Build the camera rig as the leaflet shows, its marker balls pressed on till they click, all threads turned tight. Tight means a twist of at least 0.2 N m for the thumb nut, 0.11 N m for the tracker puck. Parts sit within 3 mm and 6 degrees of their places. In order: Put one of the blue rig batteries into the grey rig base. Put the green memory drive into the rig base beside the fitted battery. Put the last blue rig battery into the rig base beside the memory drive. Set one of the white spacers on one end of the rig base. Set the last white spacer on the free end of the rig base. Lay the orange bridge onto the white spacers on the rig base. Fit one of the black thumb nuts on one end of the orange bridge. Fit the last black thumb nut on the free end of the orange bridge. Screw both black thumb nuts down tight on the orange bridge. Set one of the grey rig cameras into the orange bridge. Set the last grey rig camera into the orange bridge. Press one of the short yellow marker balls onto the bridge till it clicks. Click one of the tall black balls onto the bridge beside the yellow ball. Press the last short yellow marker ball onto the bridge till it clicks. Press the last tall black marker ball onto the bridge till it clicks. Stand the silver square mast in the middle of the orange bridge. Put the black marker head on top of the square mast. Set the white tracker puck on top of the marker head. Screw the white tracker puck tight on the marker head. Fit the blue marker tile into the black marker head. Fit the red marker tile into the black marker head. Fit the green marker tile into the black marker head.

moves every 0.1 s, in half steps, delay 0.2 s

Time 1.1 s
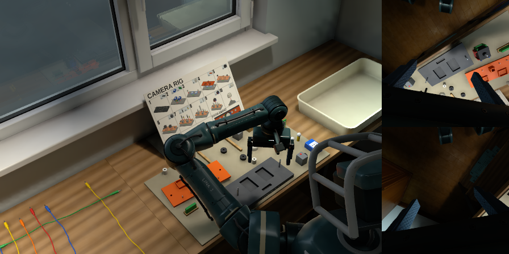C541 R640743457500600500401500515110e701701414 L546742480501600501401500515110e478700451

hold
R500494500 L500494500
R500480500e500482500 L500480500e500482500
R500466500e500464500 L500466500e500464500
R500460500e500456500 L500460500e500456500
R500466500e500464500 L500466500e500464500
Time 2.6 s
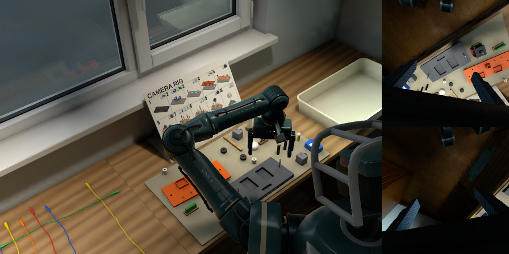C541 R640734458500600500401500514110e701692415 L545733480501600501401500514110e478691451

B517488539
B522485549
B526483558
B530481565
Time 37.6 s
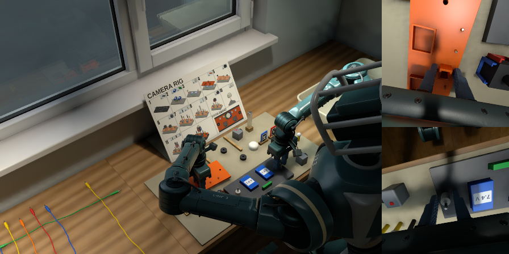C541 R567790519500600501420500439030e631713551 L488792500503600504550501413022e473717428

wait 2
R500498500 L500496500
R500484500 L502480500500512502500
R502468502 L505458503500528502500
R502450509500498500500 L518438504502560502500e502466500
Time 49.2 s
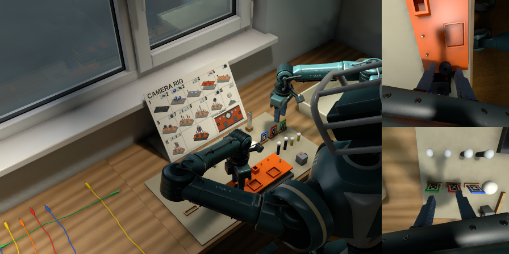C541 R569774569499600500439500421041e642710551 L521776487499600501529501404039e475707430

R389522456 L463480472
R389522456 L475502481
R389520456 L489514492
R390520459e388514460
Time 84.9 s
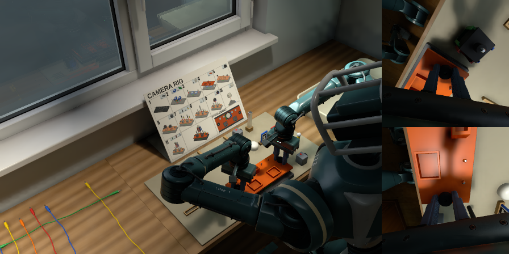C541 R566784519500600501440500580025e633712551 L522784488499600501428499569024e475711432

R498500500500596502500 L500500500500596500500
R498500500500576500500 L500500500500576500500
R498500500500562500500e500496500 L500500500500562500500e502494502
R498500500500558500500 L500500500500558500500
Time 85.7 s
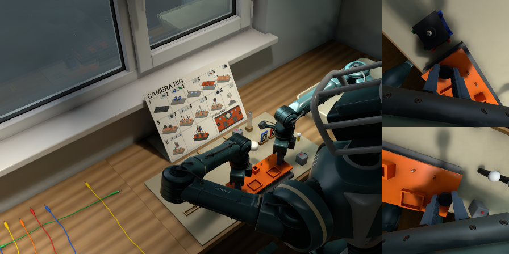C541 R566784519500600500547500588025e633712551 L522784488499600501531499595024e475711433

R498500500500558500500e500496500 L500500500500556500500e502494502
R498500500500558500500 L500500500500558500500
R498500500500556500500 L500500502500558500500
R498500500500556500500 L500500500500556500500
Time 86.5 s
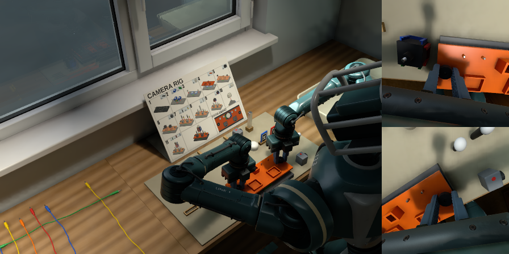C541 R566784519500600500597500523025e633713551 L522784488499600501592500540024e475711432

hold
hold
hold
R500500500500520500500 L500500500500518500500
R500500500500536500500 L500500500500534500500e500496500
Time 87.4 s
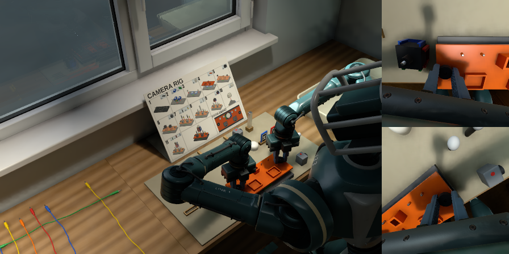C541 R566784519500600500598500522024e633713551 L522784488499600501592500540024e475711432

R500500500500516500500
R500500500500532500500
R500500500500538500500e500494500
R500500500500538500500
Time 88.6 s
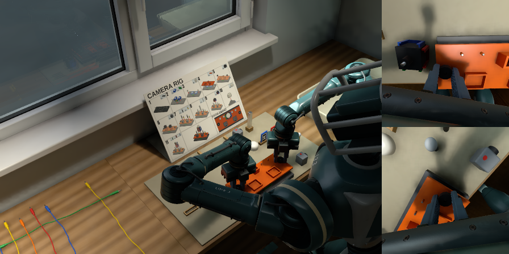C541 R566784519500600500599500483024e633713551 L522784488499600501592500539024e475711433

hold
R500500500500502500514 L500500500500502500514
hold
hold
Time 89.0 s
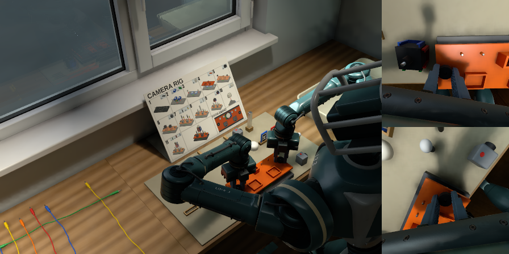C541 R566784519500600500598500480025e633713551 L522784488499600501592500539025e475711433

hold
R500498500 L500498500
R500482500 L500482500
R498466502500498500500 L496464499500496500500
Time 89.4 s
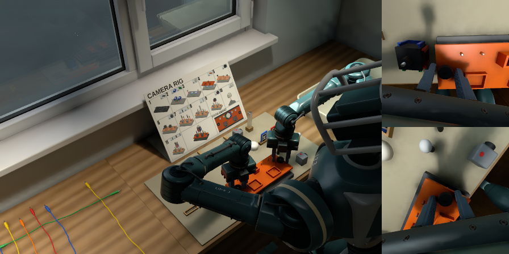C541 R566784519500600500598500480038e633713551 L522784488499600501592500538038e475711433

R489458514500482500500 L484454490500482500500
R479458530500462500512 L467452481500464500500
R463474550500434500500 L444462466500434500500e484480431
R451492568500410500500 L425474456500408500522e483490415
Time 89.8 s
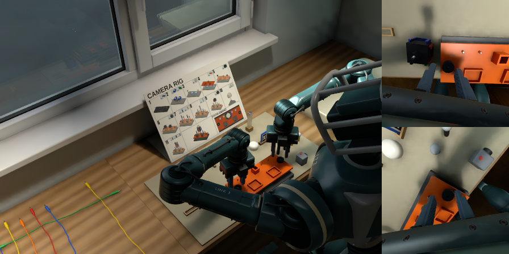C541 R564775523500600500600500494038e633709550 L518775486499600501586500551038e474707427

R449502571500396500500 L418486452498396500500e486500411
R452506566500392500500 L420492453498392500500e491502414
R456508562502392500500 L422492453500392500500e497504418
R457508561502392502500 L422494453500394500500e500508420
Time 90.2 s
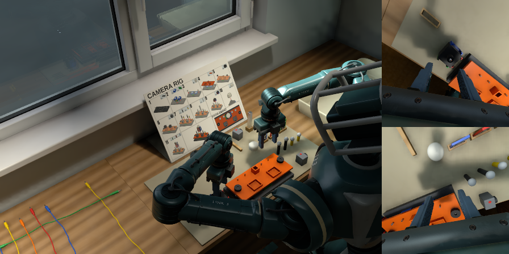C541 R553775537500600499579500562050e627711550 L502771476500600501529499596059e471706408

R457508561500390502500 L420498453500404502500e504512429
R457508561500390500500 L424504454500416502500e508512434
R454508562502392500500 L445512468500446500500
R452510564502394502500 L473518484500474500500
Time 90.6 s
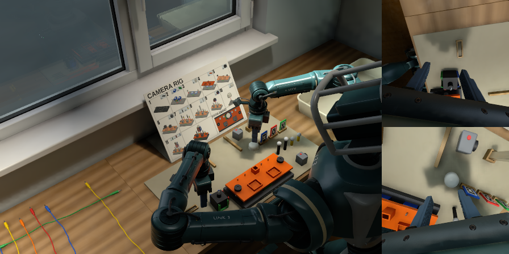C541 R544776550500600500510500600050e619714548 L485770465499600501458499591060e472708392

R451514568500402502500 L491516494
R451518569500410500500
R463522552502434500500 L500500500500500500500
R480526528502464500500
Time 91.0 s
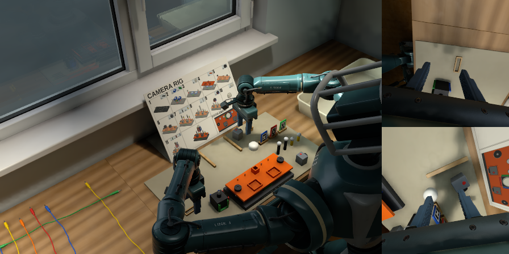C541 R533779564500600499441501581050e605718543 L481773463499600501448499585060e472710389

R493520513502486500500
R497508504
hold
hold
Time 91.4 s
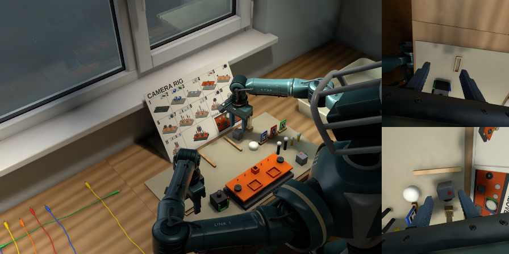C541 R530783568500600500428500570050e600721540 L481773463499600501447499585060e472710389

R500506500
R500516502
R500530500
R498536500
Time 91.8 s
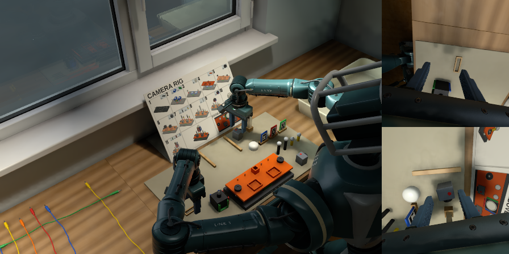C541 R530784568500600500428500570050e600722540 L481773463499600501448499585060e472710389

R498530500
R500522500500498502477
R500510500
R500502500500500500500
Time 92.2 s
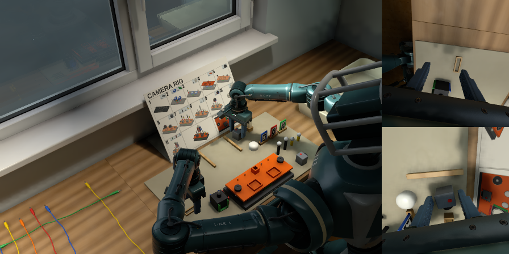C541 R530791568499600500428499569050e599725540 L481773463499600501448499585060e472710389

hold
R500500500
hold
R500496500
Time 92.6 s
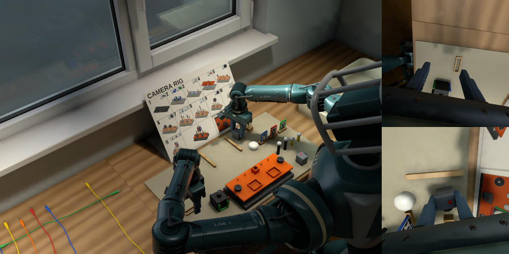C541 R530791568499600500428499569035e599725539 L481773463499600501448499585060e472710389

R500482500500504500490
R501464496500510500500
R501440486500522500500
R504422472500534500500
R505428454500542500500
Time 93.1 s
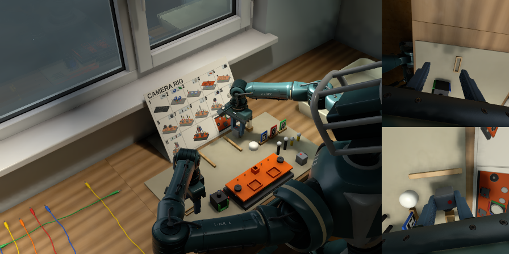C541 R530784567499600500434499575035e601721541 L481773463499600501448499585060e472710389

R508448434500546500500
R508470412500556500500
R512484394498568500500e523476509
R512492382498578500500
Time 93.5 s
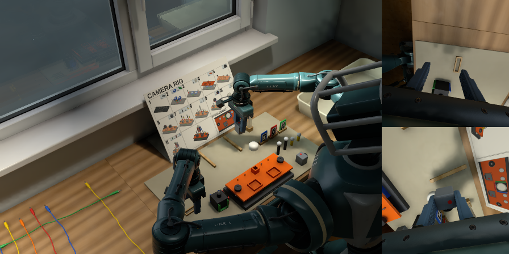C541 R532772553499600501465499594035e607714544 L481773463499600501448499585060e472710389

R513498376498584500500
R514500372498586500500
R514500374498584500500
R512498374500580500500
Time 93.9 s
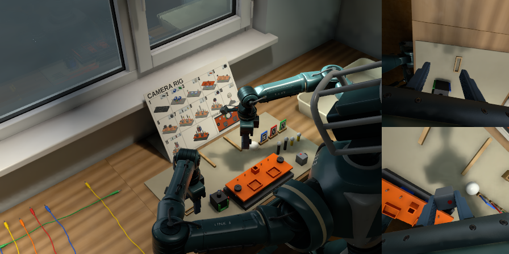C541 R535771527499600501524500597035e609710544 L481773463499600501448499585060e472710389

R511500376500572500500
R510504382498562500500
R509508400498548500500e460490475
R508516434498528500500
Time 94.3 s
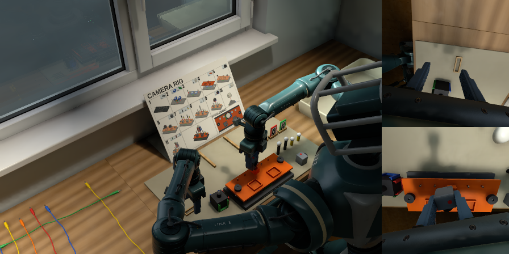C541 R538771500500600501570500571035e601707540 L481773463499600501448499585060e472710389

R503522466498514500500
R500516490
hold
hold
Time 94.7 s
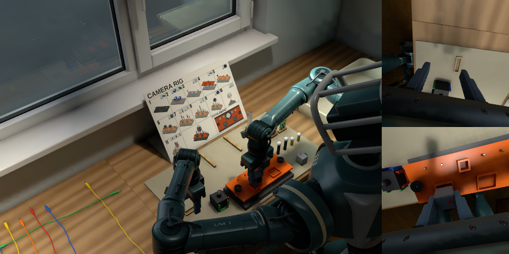C541 R539775491500600500579500561035e597708538 L481773463499600501448499585060e472710389

R500500500
R500504500
R500508500502500500500
R500510502
R500512500
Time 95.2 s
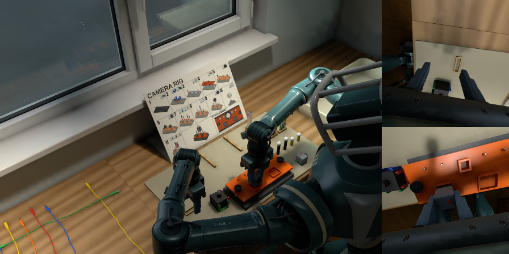C541 R539776491500600500579500561035e597708538 L481773463499600501448499585060e472710389

R500512500
R500510500
R500510500
R500510500
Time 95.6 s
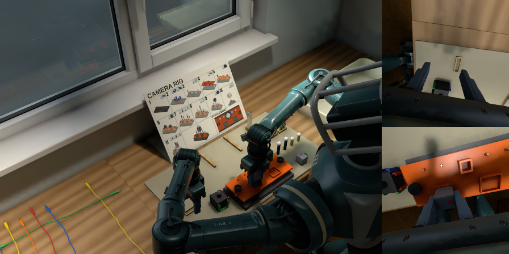C541 R539778491500600501579500561035e596709538 L481773463499600501448499585060e472710389

hold
hold
R500502500500500500513
hold
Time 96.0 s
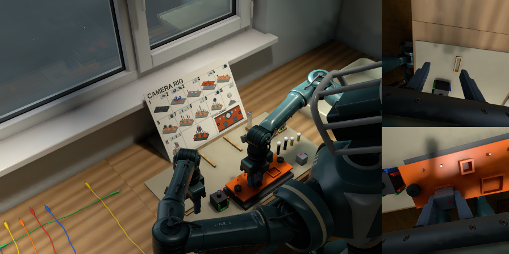C541 R539780491500600501579500561035e596710538 L481773463499600501448499585060e472710389

hold
hold
R500496500
R500482500
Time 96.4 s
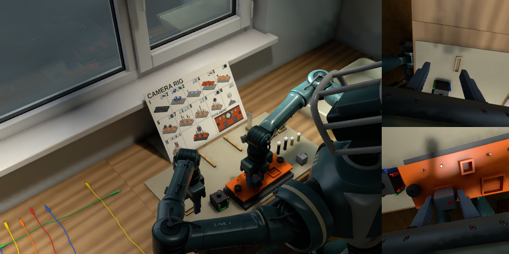C541 R539780491500600501579500561048e596710538 L481773463499600501448499585060e472710389

R502466502
R505452503500498500500
R512446509500490500500
R535462528500474500500
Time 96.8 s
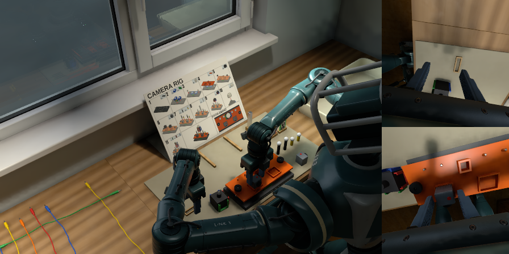C541 R540773491500600501579500561048e598707538 L481773463499600501448499585060e472710389

R564488548500456500503
R585508563500434500500
R594520568500418500500
R596524571500408498500
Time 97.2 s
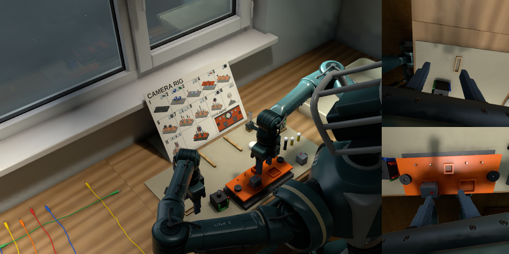C541 R552769500499600501555500583051e612706545 L481773463499600501448499585060e472710389

R598526571500402498500
R598526571500402498500e624512511
R596526571500408498500
R588528567500420500500
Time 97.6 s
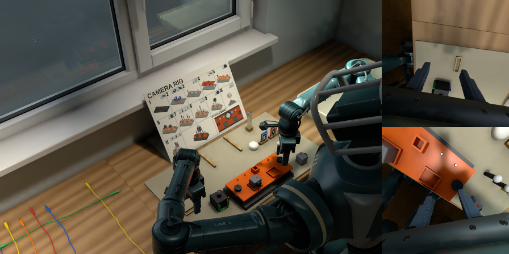C541 R573775516499600500488500599051e639710551 L481773463499600501448499585060e472710389

R578530559500438500500
R551530539502462498500
R525528517502482498500
R507518506500492498500
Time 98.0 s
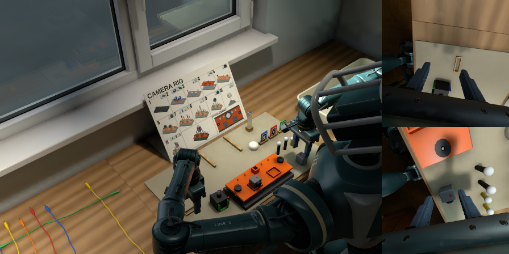C541 R589781528499600500445499584051e661714548 L481773463499600501448499585060e472710389

hold
R500500500500500500500
hold
hold
R498506502
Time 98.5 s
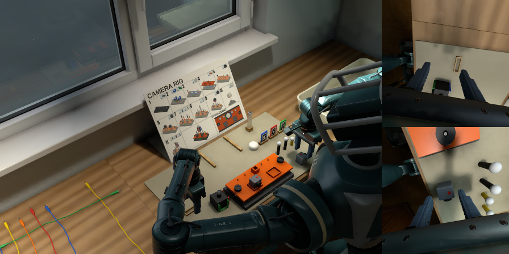C541 R590783528500600500442500582051e662715548 L481773463499600501448499585060e472710389

R498516500
R498530500
R500536500
R500530500
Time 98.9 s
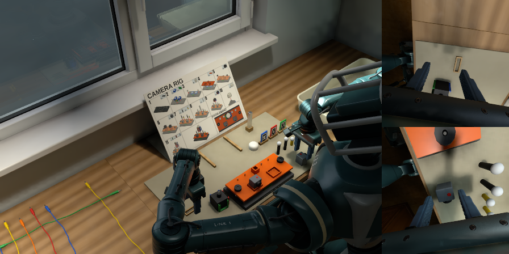C541 R589788529500600500443500582051e661717548 L481773463499600501448499585060e472710389

R500520500500502500476
R500510500
R500504500
hold
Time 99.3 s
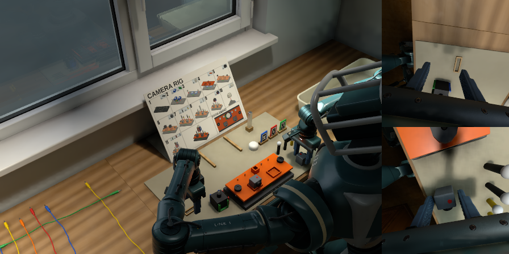C541 R589791529500600500443500582040e660719548 L481773463499600501448499585060e472710389

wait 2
R500498500
R498482500500508500500
R495460497500520500500
R484434489500546500500e491470502
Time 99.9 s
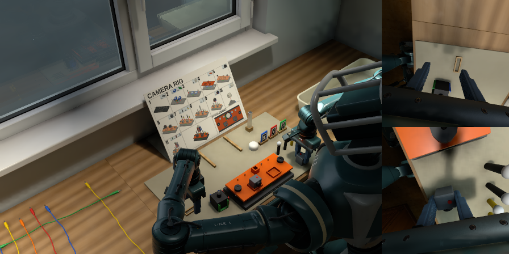C541 R589791528500600500444500583035e660718548 L481773463499600501448499585060e472710389

R468418477500572500500e470460506 Le500500502
R449428461500590500500e438464512
R433452449500602500500e414470513
R422474443500608500500e392476506
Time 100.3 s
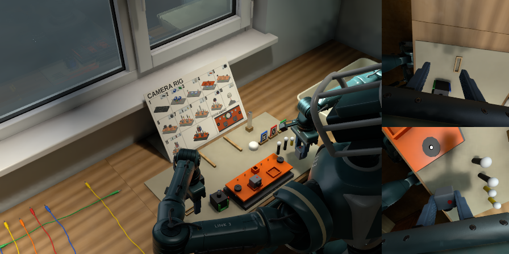C541 R585776525499600500481500598035e653711550 L481773463499600501448499585060e472709389

R416486440500606502500
R417494438500596502500
R422504443500580500500
R447516460500552500500
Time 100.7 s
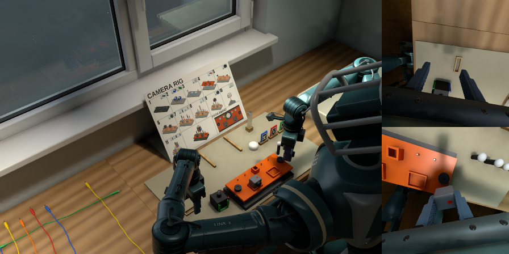C541 R568771512500600501556500583035e629707550 L481773463499600501448499585060e472710389

R475524481500524502500
R495518497500508502500
hold
hold
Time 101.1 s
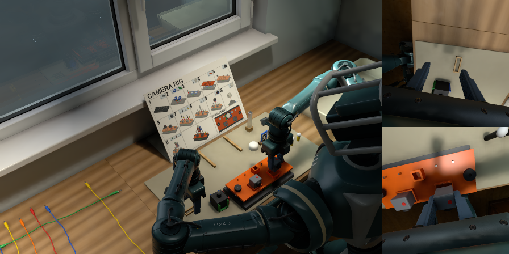C541 R558775505500600501579500561035e619709548 L481773463499600501448499585060e472710389

hold
hold
R500504500
R500508498498500500500
R502512498
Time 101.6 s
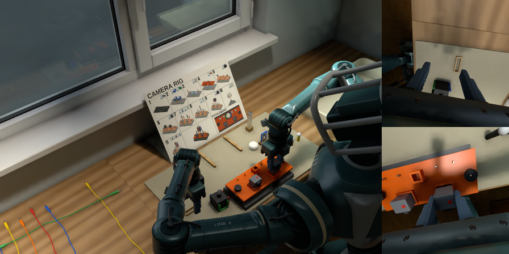C541 R558775505500600501579500561035e619709548 L481773463499600501448499585060e472710389

R502512500
R500510500
R500510500
R500510500
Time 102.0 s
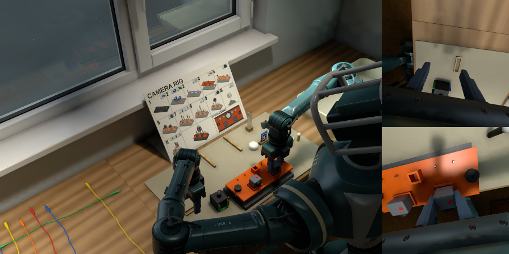C541 R559778505500600500579500561035e619711548 L481773463499600501448499585060e472710389

R500510500
hold
R500502500
R500502500
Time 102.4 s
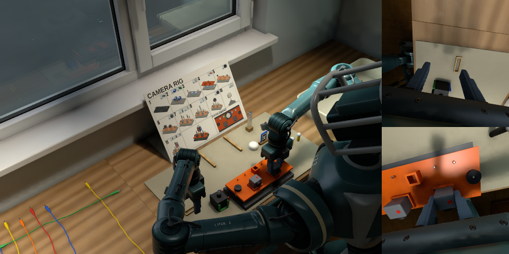C541 R559780505500600500579500561035e619712548 L481773463499600501448499585060e472710389

hold
R500502500500500500513
hold
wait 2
R500498500
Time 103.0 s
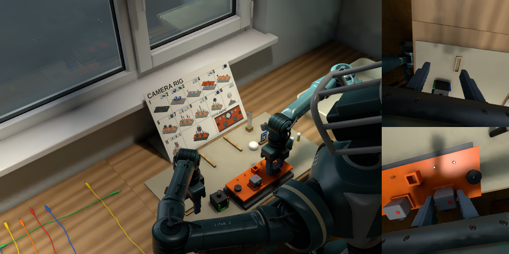C541 R559780505500600500579500561048e619712548 L481773463499600501448499585060e472710389

R500484500
R500468500
R503452505e512470500
R509446514e518468500
R526462540e549480508
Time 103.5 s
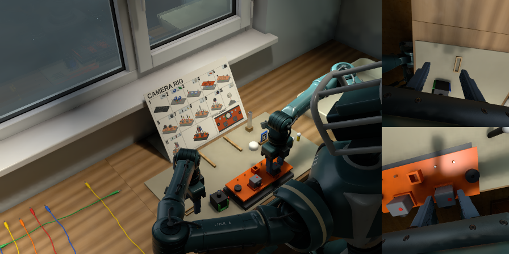C541 R559775505500600500579500561048e620708548 L481773463499600501448499585060e472710389

R545486571500500500484e577496512
R559506592
R565516601
R565522601
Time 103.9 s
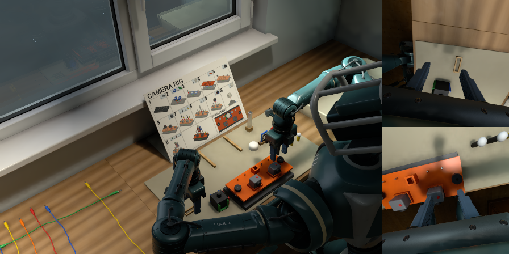C541 R566769516500600500580500561040e636707550 L481773463499600501448499585060e472710389

R567524602
R566524604
R565524599e573510484
R560526594
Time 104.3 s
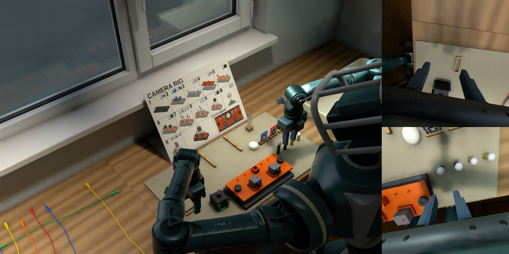C541 R580773538499600500579501561032e656712549 L481773463499600501448499585060e472710389

R554528585
R537530559
R517528528
R504518509
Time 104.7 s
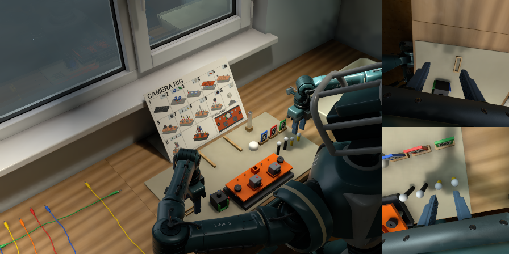C541 R592779558499600500580501561032e666714546 L481773463499600501448499585060e472710389

R502506502
hold
hold
R498506500
